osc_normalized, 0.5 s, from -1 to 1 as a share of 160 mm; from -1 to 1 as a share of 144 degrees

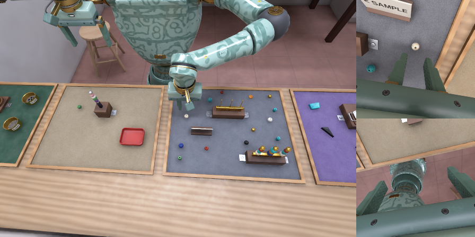R 373 -175 258, 0 0 -100, 0 -100 0, 110. L 497 144 64, -1 1 -100, -1 -100 -1, 31. Base. Camera 881 168 657, -49 -7 -87, -6 100 -5

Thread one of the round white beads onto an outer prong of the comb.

[0.000, 0.000, 0.000, 0.000, 0.000, 0.000, -1.00, 0.039, -0.002, -0.120, 0.000, 0.000, 0.000, 0.45, 0.000, 0.000, 0.000]
